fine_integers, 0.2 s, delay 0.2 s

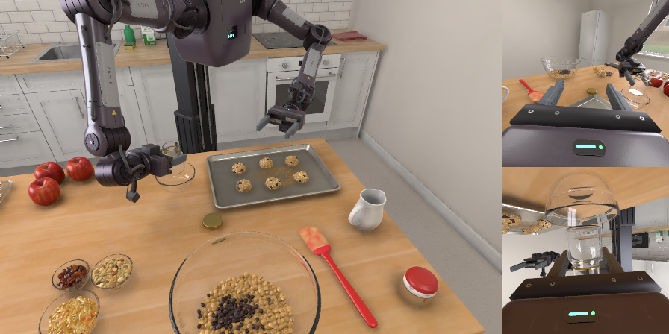R 205 -453 116, -12 93 -36, -99 -13 0, 61. L 431 -255 172, 6 -100 0, -100 -6 0, 82. Camera 770 -935 597, -42 69 -59, 85 53 0
20544,-45270,11590,-15845,13912,10895,6063,43110,-25511,17230,12492,-11791,12508,8217

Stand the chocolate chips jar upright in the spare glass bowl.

20503,-45316,10399,-15851,13910,10886,5115,43121,-25507,17227,12489,-11789,12508,8217
